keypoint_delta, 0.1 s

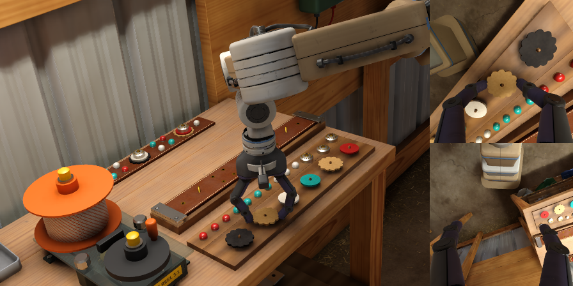R 466 413 1164, 0 100 0, -93 0 -38, 126, tips 0 -74 146, 0 74 147. L 21 686 916, 0 100 -1, -100 0 -4, 46, tips 0 33 146, 0 -30 146. Base. Camera 717, -6 49 87, 99 11 0

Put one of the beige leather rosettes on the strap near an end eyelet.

R500500500 L500492500515501501485501500t500490498i500512497 B500500500
